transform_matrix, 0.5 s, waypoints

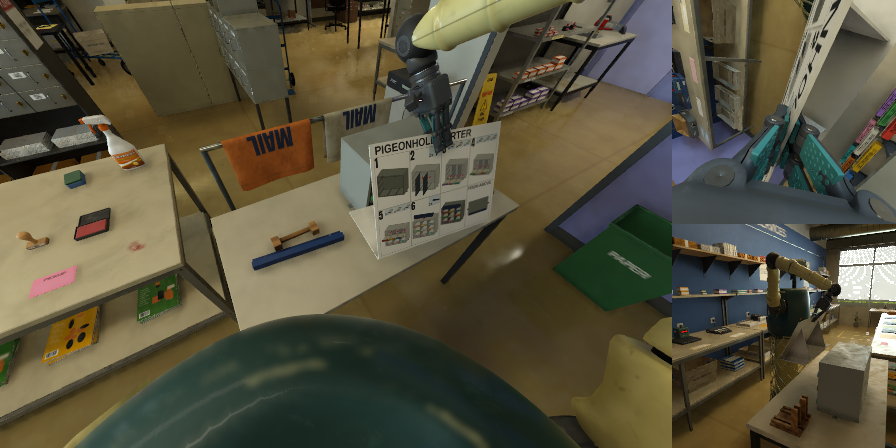R 687 -184 437, -30 -46 -83, 72 46 -52, 3. Base. Head 8 51. Camera 125 10 767, 62 8 -78, 14 -99 0
matrix: -0.623 0.722 -0.301 0.687 0.757 0.460 -0.465 -0.184 -0.197 -0.517 -0.833 0.437; gripper: 0.003
base: 0.000 0.000 0.000
head: 0.136 0.897

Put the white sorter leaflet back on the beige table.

matrix: -0.666 0.687 -0.289 0.730 0.721 0.494 -0.486 -0.166 -0.191 -0.532 -0.825 0.301; gripper: 0.000
head: 0.138 0.897
